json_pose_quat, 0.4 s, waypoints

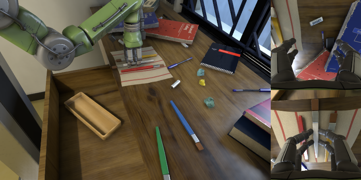R 446 -10 817, 0 0 -100, 3 100 0, 12, tips 18 -14 147, 18 14 146, -18 14 147, -18 -14 147. L 516 184 888, 0 0 -100, 4 100 0, 110, tips 18 63 147, 18 -63 147, -18 -63 147, -18 63 147. Base. Camera 265 -617 1256, 22 69 -69, 95 -30 0
{"right": {"position": [0.446, -0.010, 0.817], "rotation": [0.001, 0.015, 1.000, 0.002], "gripper": 0.012, "thumb": [0.018, -0.014, 0.147], "index": [0.018, 0.014, 0.146], "middle": [-0.018, 0.014, 0.147], "ring": [-0.018, -0.014, 0.147]}, "left": {"position": [0.516, 0.184, 0.888], "rotation": [0.002, 0.018, 1.000, 0.000], "gripper": 0.110, "thumb": [0.018, 0.063, 0.147], "index": [0.018, -0.063, 0.147], "middle": [-0.018, -0.063, 0.147], "ring": [-0.018, 0.063, 0.147]}, "base": [0.000, 0.000, 0.000]}

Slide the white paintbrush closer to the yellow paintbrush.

{"right": {"position": [0.450, -0.010, 0.820], "gripper": 0.000, "thumb": [0.018, -0.003, 0.142], "index": [0.018, -0.002, 0.139], "middle": [-0.018, -0.003, 0.140], "ring": [-0.018, 0.003, 0.139]}, "left": {"rotation": [0.002, 0.018, 1.000, 0.001], "gripper": 0.111, "index": [0.018, -0.064, 0.147]}}
